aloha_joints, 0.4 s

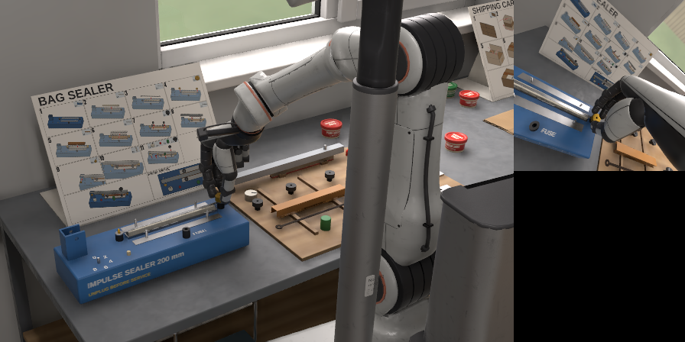R joints -10 -5 128 -19 24 13, 557 92 102, -1 1 -100, 100 3 -1, 14, tips 21 49 176, 33 85 178, 8 83 177, -14 60 79, -31 59 72. Torso joints 388. Base. Camera -729 631 887, 80 -39 -47, -43 -90 1
[-0.177, -0.094, 2.240, -0.338, 0.427, 0.228, 0.10, 0.021, 0.049, 0.176, 0.033, 0.085, 0.178, 0.008, 0.083, 0.177, -0.014, 0.060, 0.079, -0.031, 0.059, 0.072, 0.388, 0.000, 0.000, 0.000]

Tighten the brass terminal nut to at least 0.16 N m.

[-0.307, -0.059, 2.203, -0.879, 0.674, 0.977, 0.00, 0.023, 0.060, 0.173, 0.032, 0.076, 0.176, 0.008, 0.078, 0.175, -0.014, 0.060, 0.079, -0.030, 0.059, 0.073, 0.388, 0.000, 0.000, 0.000]
